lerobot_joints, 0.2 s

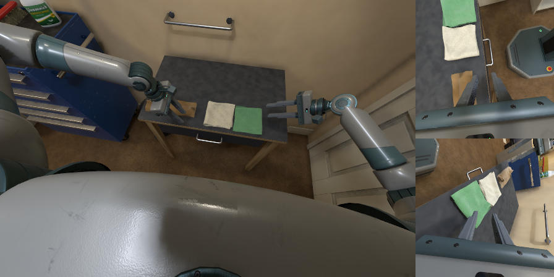R joints 22 49 -31 101 95 -59 -123, 572 -218 869, 22 77 -60, 54 41 73, 40. L joints 90 52 -122 124 70 -43 -15, 478 189 867, 9 -35 -93, -100 1 -9, 39. Torso joints 769. Base. Camera 114 9 1471, 41 6 -91, 15 -99 0
{"right_j1.pos": 21.7, "right_j2.pos": 49.5, "right_j3.pos": -31.3, "right_j4.pos": 100.7, "right_j5.pos": 95.3, "right_j6.pos": -58.7, "right_j7.pos": -123.2, "right_grip.pos": 31, "left_j1.pos": 90.3, "left_j2.pos": 52.3, "left_j3.pos": -122.4, "left_j4.pos": 124.4, "left_j5.pos": 70.1, "left_j6.pos": -42.7, "left_j7.pos": -14.6, "left_grip.pos": 31, "t1.pos": 769.4, "forward.pos": 0.0, "left.pos": 0.0, "turn_left.pos": 0.0}

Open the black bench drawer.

{"right_j1.pos": 27.5, "right_j2.pos": 50.0, "right_j3.pos": -35.6, "right_j4.pos": 102.1, "right_j5.pos": 89.1, "right_j6.pos": -64.5, "right_j7.pos": -123.0, "right_grip.pos": 31, "left_j1.pos": 88.7, "left_j2.pos": 50.3, "left_j3.pos": -122.8, "left_j4.pos": 124.3, "left_j5.pos": 68.5, "left_j6.pos": -41.3, "left_j7.pos": -11.6, "left_grip.pos": 31, "t1.pos": 768.8, "forward.pos": 0.0, "left.pos": 0.0, "turn_left.pos": 0.0}
